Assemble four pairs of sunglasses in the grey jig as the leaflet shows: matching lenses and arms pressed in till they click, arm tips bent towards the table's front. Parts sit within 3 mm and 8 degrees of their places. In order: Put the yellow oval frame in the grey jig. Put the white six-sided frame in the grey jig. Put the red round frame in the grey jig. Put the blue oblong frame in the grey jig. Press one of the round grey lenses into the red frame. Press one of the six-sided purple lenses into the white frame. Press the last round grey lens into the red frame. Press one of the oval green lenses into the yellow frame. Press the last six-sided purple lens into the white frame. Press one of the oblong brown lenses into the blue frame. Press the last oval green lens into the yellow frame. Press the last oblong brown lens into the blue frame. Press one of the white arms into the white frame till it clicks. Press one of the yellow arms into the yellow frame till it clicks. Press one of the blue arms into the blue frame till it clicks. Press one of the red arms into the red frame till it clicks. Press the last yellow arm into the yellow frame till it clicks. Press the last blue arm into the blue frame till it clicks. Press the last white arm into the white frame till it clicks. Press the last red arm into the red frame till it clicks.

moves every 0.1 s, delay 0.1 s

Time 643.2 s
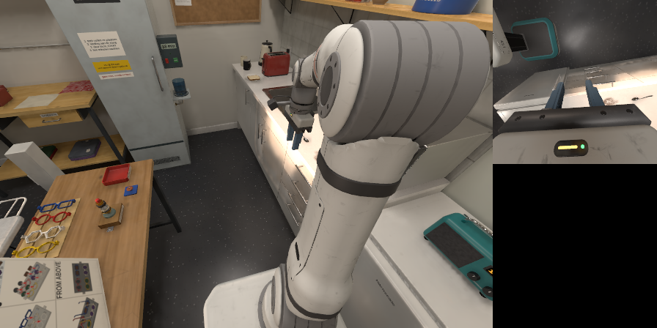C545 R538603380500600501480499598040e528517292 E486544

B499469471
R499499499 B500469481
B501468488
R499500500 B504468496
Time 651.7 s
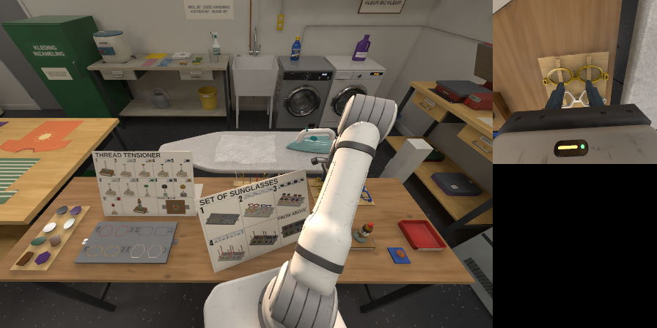C545 R593683398500600500501500600040e564557342 E486544

R497520500500500499500
R499514500
R499507500
hold
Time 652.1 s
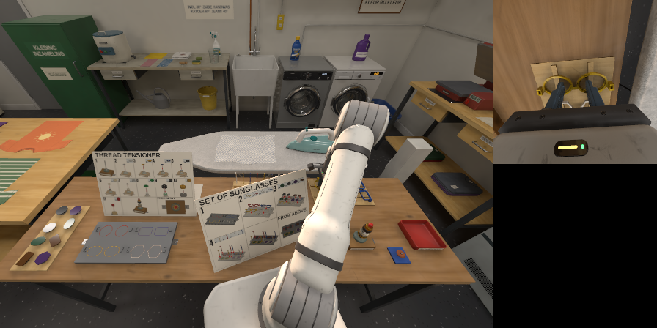C545 R592691399500600500501500600040e564562345 E486544

hold
hold
hold
R500500500500500500460
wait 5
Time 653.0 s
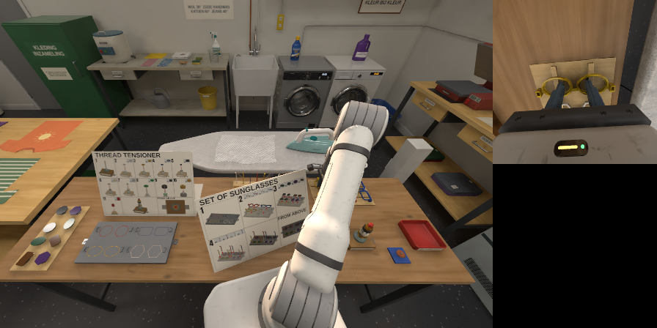C545 R592692399500600500501500600040e564562346 E486544

hold
hold
hold
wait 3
R500491500
